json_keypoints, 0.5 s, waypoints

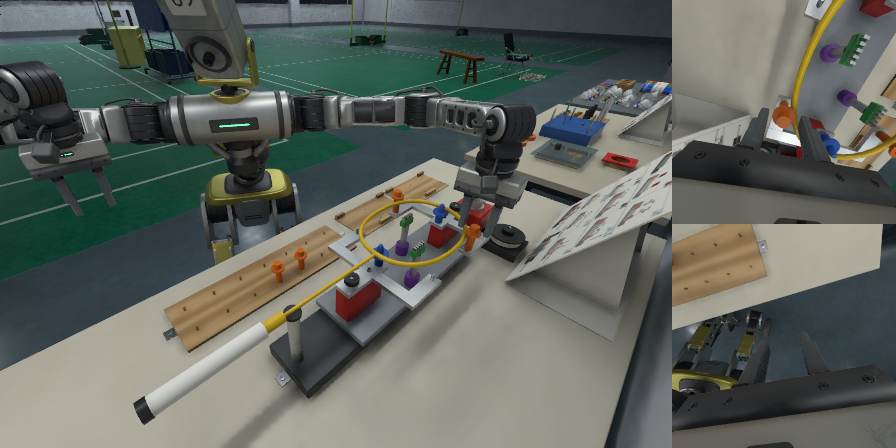R 329 -269 248, 0 0 -100, 43 -90 0, 42. L 509 458 192, 1 0 -100, -84 -54 -1, 42. Base. Camera 924 45 559, -78 22 -58, 26 97 1
{"right": {"points": [329.0, -268.7, 367.5, 316.2, -241.1, 247.4, 342.4, -296.8, 247.6]}, "left": {"points": [507.9, 457.5, 312.3, 483.3, 441.3, 192.0, 535.2, 474.4, 192.7]}, "base": [0.0, 0.0, 0.000]}

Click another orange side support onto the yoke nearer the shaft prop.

{"right": {"points": [329.1, -268.6, 367.3, 316.2, -241.0, 247.2, 342.4, -296.7, 247.4]}, "left": {"points": [494.1, 428.2, 334.7, 468.2, 414.3, 214.3, 522.9, 442.6, 215.0]}, "base": [0.1, 0.0, 0.000]}
